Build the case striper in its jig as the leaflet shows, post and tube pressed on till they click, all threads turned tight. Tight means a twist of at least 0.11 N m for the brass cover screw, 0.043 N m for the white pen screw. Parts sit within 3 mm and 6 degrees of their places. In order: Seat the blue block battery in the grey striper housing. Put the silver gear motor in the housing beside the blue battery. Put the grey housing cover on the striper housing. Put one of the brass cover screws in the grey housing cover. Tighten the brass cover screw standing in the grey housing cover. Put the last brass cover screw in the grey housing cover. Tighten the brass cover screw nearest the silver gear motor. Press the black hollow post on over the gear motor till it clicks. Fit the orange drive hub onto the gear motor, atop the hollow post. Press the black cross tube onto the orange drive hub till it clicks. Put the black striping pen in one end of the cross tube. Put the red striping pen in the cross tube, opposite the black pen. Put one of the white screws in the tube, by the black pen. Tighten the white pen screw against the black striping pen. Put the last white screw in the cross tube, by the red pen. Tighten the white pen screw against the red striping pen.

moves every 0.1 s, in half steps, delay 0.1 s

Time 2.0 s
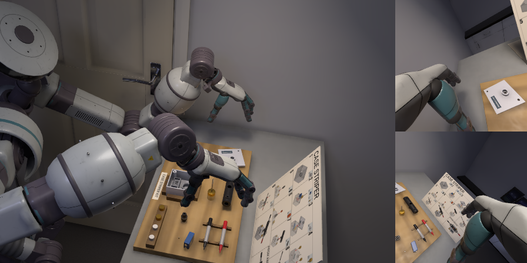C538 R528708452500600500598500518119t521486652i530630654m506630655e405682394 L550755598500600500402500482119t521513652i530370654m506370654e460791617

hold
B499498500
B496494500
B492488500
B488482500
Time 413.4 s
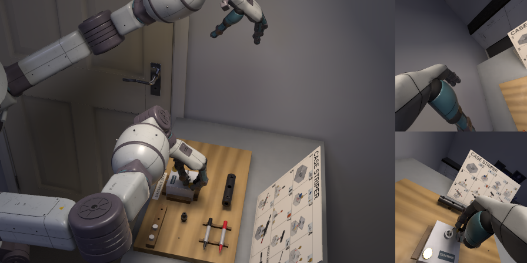C538 R516764519503600501591498459007t521544653i534571654m509572654e467696418 L545668590479593530403485479119t521514652i530370654m506370654e440674591

R500502500496532501500
hold
hold
hold
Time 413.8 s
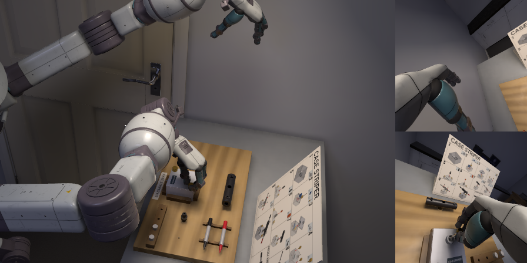C538 R516764519502600498577497436007t521544653i534571654m509571654e469694427 L545668590479593530403485479119t521514652i530370654m506370654e440674591

R500502500500494500500t502506498i499497499m500498499
R500500500500486500500t500502500i500499500m500499500
R500498500500472500500t500499500i500501500m500501500e491492472
R500496498500458500500
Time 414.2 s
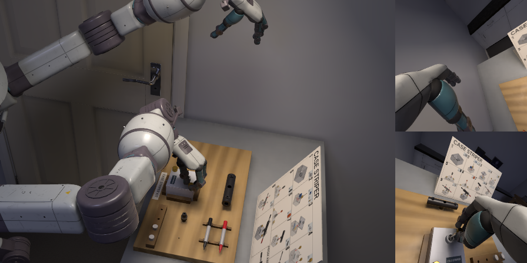C538 R516764519503600498580497441008t521543653i534572655m509572654e469694426 L545668590479593530403485479119t521514652i530370654m506370654e440674591

R500496498500436500500t500499500i500501500m500501500
R500498498502418500500t500499500i500501500m500501500e474512408
R499498496502408500500t500498500i500502500m500503500
R499498496502406500500e465520402
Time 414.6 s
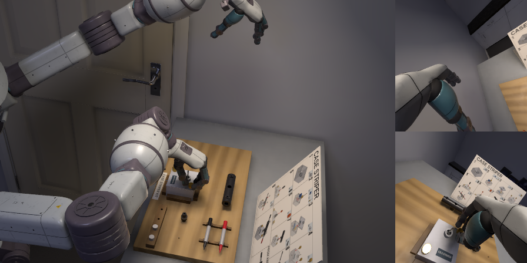C538 R516764519503600499599497484012t521541653i534573655m509573654e465694414 L545668590479593530403485479119t521514652i530370654m506370654e440674591

R501500496502406500500
R500500498502408500500i500502500m500501500
R502500498502424500500m500501500e476528441
R502498498504444501500
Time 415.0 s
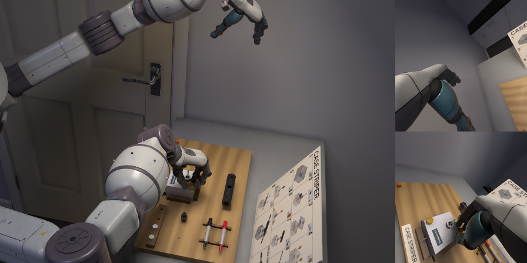C538 R516764519503600501588497547015t521540653i534576655m509576654e459699397 L545668590479593530403485479119t521514652i530370654m506370654e440674591

R502498500504468501500
hold
R500500500
hold
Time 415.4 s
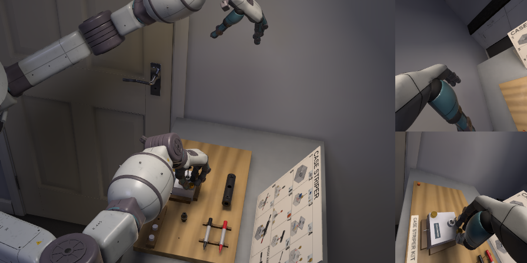C538 R516763519503600503577496563016t521540653i534576655m509576654e457702392 L545668590479593530403485479119t521514652i530370654m506370654e440674591

Rt501501501i499498500m500499501
R500500500t501504501i499495500m500496501
R500502500i500494500m500495500
R500504500t500506500i500494500m500494500
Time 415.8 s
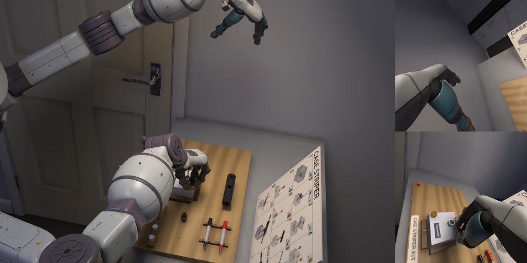C538 R516764519503600503578496563011t521542654i533573655m509574655e457702392 L545668590479593530403485479119t521514652i530370654m506370654e440674591

R500504500t500502499i500499499m500499499
Rt500506498i499498499m500498499
R500504500500504502500t501509497i499497499m500496498
R500504500500520502500t501511497i499495499m499495498
R500504502500540500500t501510497i499495498
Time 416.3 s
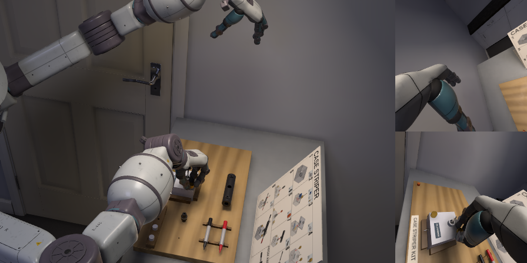C538 R516764519502600503578496562008t521544653i534572655m509573655e457702392 L545668590479593530403485479119t521514652i530370654m506370654e440674591

R500504502498564500500
R502504502498584500500m500495498
R502504502498596500500
R502504502498600500500e537478596
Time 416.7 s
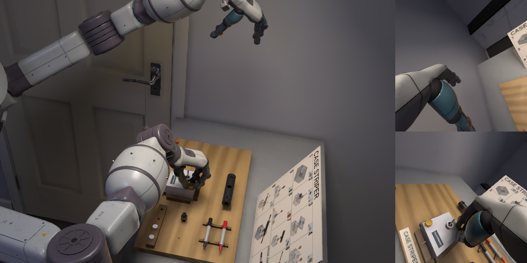C538 R516764519502600502596497526007t521544653i534571654m509572655e460700399 L545668590479593530403485479119t521514652i530370654m506370654e440674591

R502504502498600500500e536476606
R502504502496596499500
R502504502496580499500e526490594
R500504500496558499500e513480572
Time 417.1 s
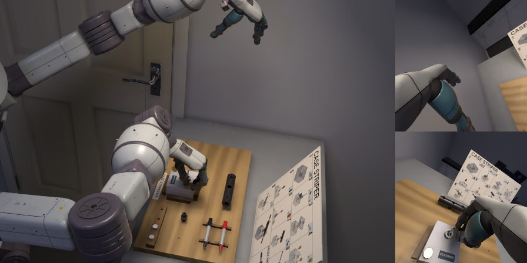C538 R516764519502600501591498459007t521544653i534571654m509572654e467696418 L545668590479593530403485479119t521514652i530370654m506370654e440674591

R500502500496532499500
hold
hold
R500502498500494500500t501507498i499497499m500497498
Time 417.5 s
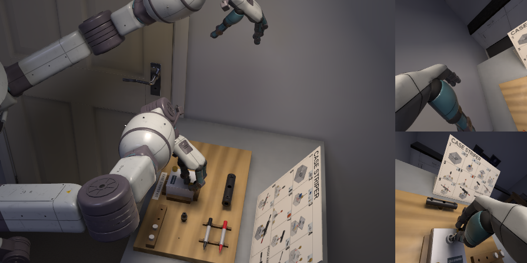C538 R516764520502600498577497436007t521544653i534571654m509572654e469694427 L545668590479593530403485479119t521514652i530370654m506370654e440674591

R500500500500488500500t500502500i500499500m500499500
R500498500500474500500t500499500i500501500m500501500
R500496498500458500500e486494453
R501496496500436500500t500499500i500501500m500501500
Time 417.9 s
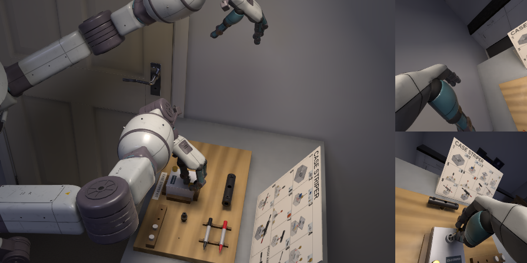C538 R516764520503600498582497443009t521543653i534572655m509573655e468694425 L545668590479593530403485479119t521514652i530370654m506370654e440674591

R501496496500418500500m500501500e473506412
R501498496500408500500t500497500i500503500m500503500
R501500496502406500500m500503500e465522400
R501502496502406500500
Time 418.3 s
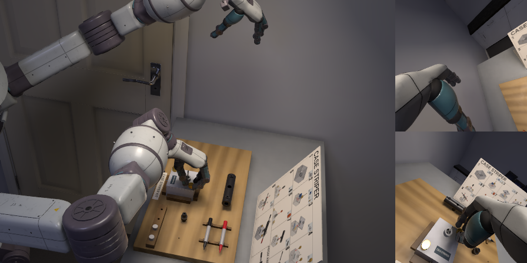C538 R516763519503600499600497493012t521541653i534574655m509575655e464695409 L545668590479593530403485479119t521514652i530370654m506370654e440674591

R500500498504408501500i500501500
R500500498504424501500i500501500e476532441
R501500496504444501500
R500500498502470500500
